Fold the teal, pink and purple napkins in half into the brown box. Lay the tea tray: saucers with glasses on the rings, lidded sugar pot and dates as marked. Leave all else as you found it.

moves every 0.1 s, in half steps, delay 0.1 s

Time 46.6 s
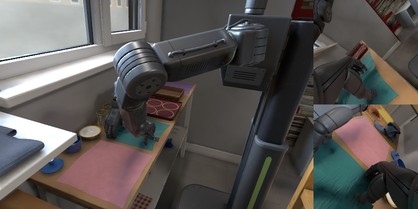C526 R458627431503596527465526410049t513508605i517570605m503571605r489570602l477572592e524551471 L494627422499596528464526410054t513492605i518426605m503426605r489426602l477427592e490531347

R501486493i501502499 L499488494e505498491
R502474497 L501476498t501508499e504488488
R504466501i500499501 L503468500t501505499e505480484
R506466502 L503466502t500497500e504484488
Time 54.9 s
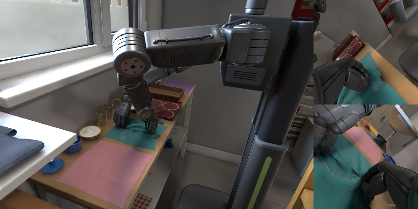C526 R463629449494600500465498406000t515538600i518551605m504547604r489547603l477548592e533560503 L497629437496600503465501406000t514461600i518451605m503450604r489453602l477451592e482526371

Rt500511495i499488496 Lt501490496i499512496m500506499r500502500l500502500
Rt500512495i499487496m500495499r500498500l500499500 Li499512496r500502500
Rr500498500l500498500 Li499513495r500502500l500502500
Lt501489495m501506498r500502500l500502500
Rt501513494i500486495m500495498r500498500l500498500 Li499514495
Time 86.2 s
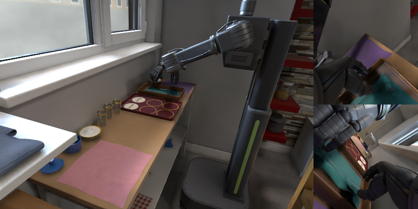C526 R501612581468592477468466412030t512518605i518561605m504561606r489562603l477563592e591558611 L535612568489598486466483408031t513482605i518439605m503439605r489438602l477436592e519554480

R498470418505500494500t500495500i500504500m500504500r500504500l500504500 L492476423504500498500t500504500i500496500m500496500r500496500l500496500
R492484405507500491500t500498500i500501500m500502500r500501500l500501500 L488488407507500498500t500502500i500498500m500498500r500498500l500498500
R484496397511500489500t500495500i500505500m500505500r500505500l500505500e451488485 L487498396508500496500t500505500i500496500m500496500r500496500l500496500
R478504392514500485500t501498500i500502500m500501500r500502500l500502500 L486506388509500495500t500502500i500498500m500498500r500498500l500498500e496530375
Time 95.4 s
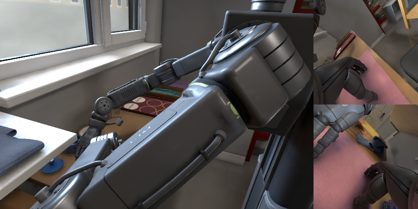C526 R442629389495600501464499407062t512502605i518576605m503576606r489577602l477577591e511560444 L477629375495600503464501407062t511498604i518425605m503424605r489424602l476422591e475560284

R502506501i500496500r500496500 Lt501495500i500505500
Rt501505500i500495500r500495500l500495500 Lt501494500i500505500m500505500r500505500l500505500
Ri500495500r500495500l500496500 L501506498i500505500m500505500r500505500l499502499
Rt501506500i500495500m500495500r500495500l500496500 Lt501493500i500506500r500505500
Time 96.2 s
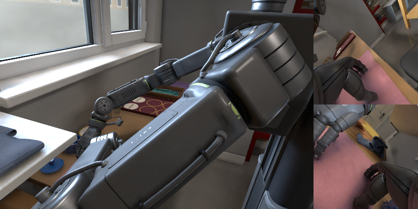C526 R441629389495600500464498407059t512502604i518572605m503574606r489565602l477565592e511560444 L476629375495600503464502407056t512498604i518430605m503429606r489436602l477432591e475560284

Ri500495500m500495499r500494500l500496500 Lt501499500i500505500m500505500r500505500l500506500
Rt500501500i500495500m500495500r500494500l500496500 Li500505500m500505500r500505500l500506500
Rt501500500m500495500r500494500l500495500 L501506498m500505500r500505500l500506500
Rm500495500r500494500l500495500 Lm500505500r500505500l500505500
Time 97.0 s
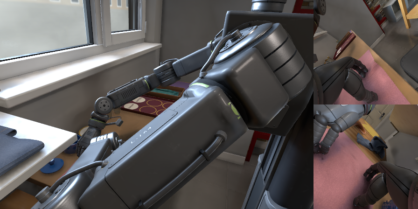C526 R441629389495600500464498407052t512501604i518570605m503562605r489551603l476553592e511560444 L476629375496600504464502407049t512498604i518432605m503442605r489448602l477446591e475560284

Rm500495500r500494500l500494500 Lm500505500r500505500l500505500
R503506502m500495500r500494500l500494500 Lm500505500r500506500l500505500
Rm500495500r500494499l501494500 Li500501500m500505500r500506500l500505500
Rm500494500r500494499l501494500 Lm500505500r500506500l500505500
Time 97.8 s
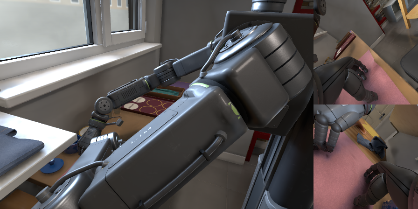C526 R442629390495600500464499407041t512506605i517566605m504553604r489550602l476551593e511560444 L476629375495600503464502407041t512495604i518434605m503450605r489453603l476451592e475560284

R500508497499500502500t504540487i500481495m500487497r501497500l501498499 Lt504460488i499519495m501511496r501500500l501501500
Rt503523490i500486496m500487498r500490500l500490500 Lt504472489i500515496m500512498r500508500l500508500
Rt501511495i499488497m500489498r500489500l500490500 Lt501487494i500512497m500512498r500510500l500509500
Rt501513494i499487497m501490498r500491500l500491500 Lt501486494i500513497m501513497r500508500l500508500
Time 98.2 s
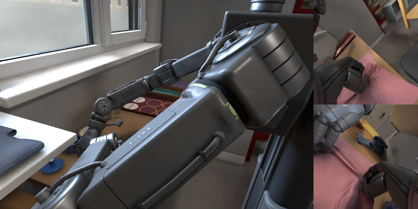C526 R441630389494600500464498407000t515538599i518549602m503541603r489549602l476550592e511560444 L476630375496600504464502407000t515463599i517451602m503459603r489452603l476451592e475560284

Rt502516492i499485495m501490497r500493500l501493500 Lt502483492i499514495m502512496r500507500l501507500
Rt502517491i499484495m502490497r500494500l501494500 Lt501482490i499515494r500506500l501506500
Rt502519490i499483494 Lt502480489i499516493m501511494
Rt502520489i499483493m501490495 Li500517493
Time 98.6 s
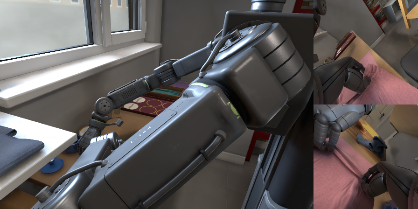C526 R441629389494600500464498407000t514536600i515547604m504537605r489539603l477541592e511560444 L476629375495600504464502407000t515463600i517452604m503462605r489461603l477460592e475560284

Rt502522488i501482492 Lt502479489
R502506504
Rt501522488i500481491 Li503518492
Rm501495496 Lt502479488
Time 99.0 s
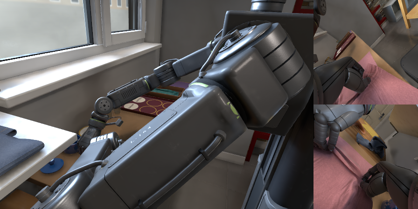C526 R441629389494600500464498407000t517537600i518547605m504533603r489539602l477540592e511560444 L476629375495600504464502407000t515463600i514452604m503462605r489462603l477461592e475560284

Rt500522487
Ri499480491 Lt501479488
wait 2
R504504501 L505502496
R504498501 L505498496
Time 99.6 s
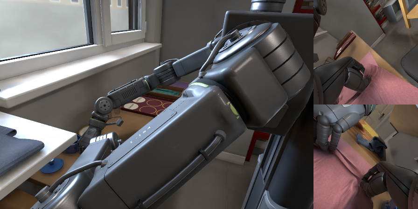C526 R441629389494600500464498407000t516537601i517547605m504533603r489539602l477540592e511560444 L476629375496600504464502407000t517462600i517452605m504463605r489462603l477461592e475560284

R503490502 L505488496
R503480502t501522487 L504478498
R503468502 L504468498
R502460501i499479490 L503460500
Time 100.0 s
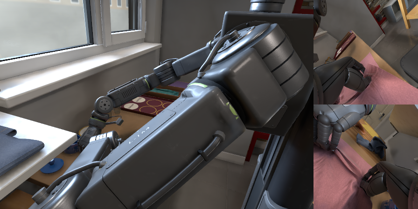C526 R442627389494600500464498407000t517539600i517548605m504532602r489539602l477540592e511559446 L476627375496600503464502407000t517462600i518451605m504463605r489462603l477461592e475559283

R500454503502500501500 L503454500
R500448503502500504500 L504448501
R502440501504500505500 L504442501
R502436501505500506500 L504436501
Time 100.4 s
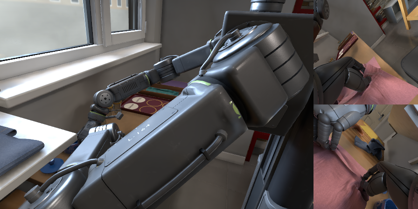C526 R441619390493600501464499407000t517539600i518548606m504532602r489539602l477540592e511556449 L476618375496600503464502407000t517462600i518451605m504463605r489462603l477461592e474557281

R502430501504500508500 L504432501
R502430501504500508500e493460525 L504430501497498500500e485470496
R500428500504498508500 L504430501e484468498
R500428500504498508500 L504430501
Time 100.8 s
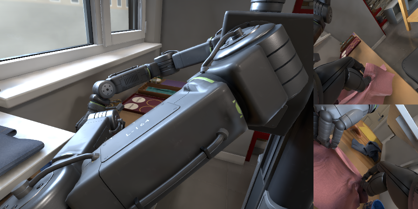C526 R441608390489599504465499406000t517539600i518548606m504532602r489539602l477540592e511550454 L476608375495600502465501406000t517462600i518451605m504463605r489462603l477461592e472552280

R502430501505498506500 L504432501
R502432501504500508500 L504436501
R502444501505500506500 L506446502
R502458501t500521488 L504460501498500499500
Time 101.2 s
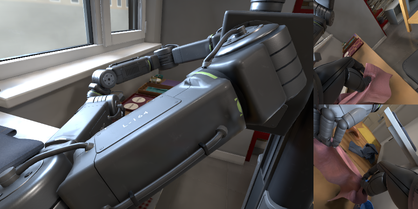C526 R441599390486599506465500406000t517539600i518548606m504532602r489539602l477540592e510545456 L477599375495600502465500406000t517462600i518452605m504463605r489462603l477461592e470548280

R499474502 L504476501
hold
hold
Rt500521487i498478490 Li499519491
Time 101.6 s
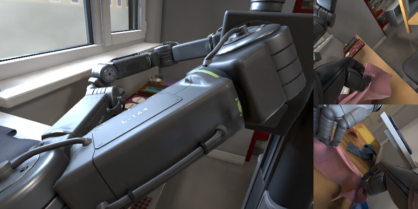C526 R441596390485599506465501406000t517540600i518548606m504531601r489539602l477540592e510543457 L476596375496600502465500406000t517462600i518451605m504463605r489462603l477461592e470547280

R502498501 L506498499
hold
hold
Ri498477489
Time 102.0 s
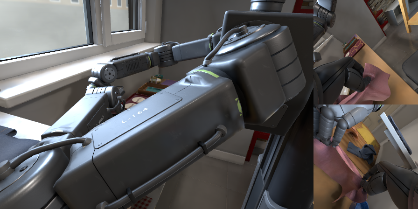C526 R441596390485599506465501406000t517540600i518548606m504531601r489539602l477540592e510543457 L477596375496600502465500406000t516462600i515451605m504463605r489462603l477461592e470547280

R502500504 L504500501
R504500511500500503500 L507500511
R508498519501500506500 L511498521500498500500
R514496531 L515496537500498503500
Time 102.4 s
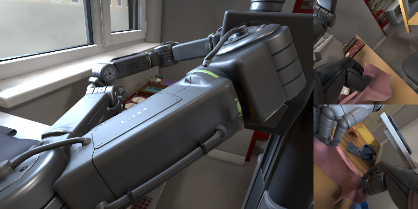C526 R441596390484599506465501406000t518539600i519548606m504531601r489539602l477540592e511543458 L477596376496600502465500406000t516462600i515451605m504463605r489462603l477461592e469548281

R519496540502500507500m500498499 L518496549
R519496540502498507500 L516496548
R516496535 L516496541
R511498521 L510498526
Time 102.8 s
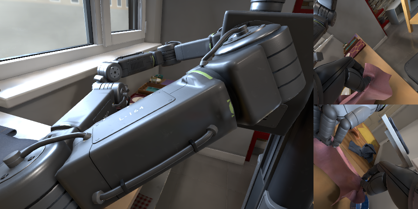C526 R444595397480598507466500406000t518539600i519548606m504530601r489539602l477540592e514543463 L479595384495600501466500406000t516462600i515451605m504463605r489462603l477461592e467550287

R507498511500500503500
L504500505
hold
hold
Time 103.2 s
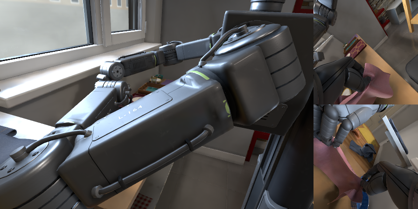C526 R444595398480598507466500406000t518539600i519548606m504530601r489539602l477540592e516543464 L479595385495600502466500406000t516462600i515451605m504463605r489462603l477461592e467550289

hold
hold
B500498500
B500493500
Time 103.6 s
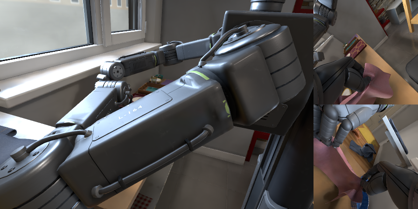C526 R444595398480598507466500406000t518539600i519548606m504530601r489539602l477540592e516543464 L480595385495600502466500406000t516462600i515451605m504463605r489462603l477461592e467551289

B500485500
B500477500
B500470500
B500464499
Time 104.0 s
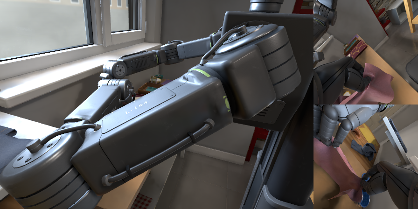C526 R447595406480598508466500406000t518539600i519548606m504530601r489539602l477540592e519543472 L482595393495600502466500406000t516462600i515451605m504463605r489462603l477461592e470551298

B500457499
B500451499
B499445500
B499441500
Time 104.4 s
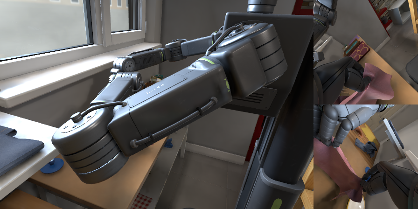C526 R454595424480598508466500406000t518539600i519548606m504530601r489539602l477540592e526543491 L489595412495600502465500406000t516462600i515451605m504463605r489462603l477461592e477551316

B500437499
R503498502 B500433499
B500430499
B499428500
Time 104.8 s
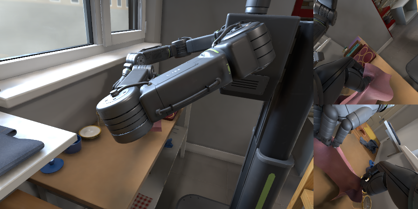C526 R465595455480598508465500406000t518539600i519548606m504530601r489539602l477540592e536543517 L500595442495600502465500406000t516462600i515451605m504463605r489462603l477461592e486551343

B499427499
B500426499
B500426499
B500428499
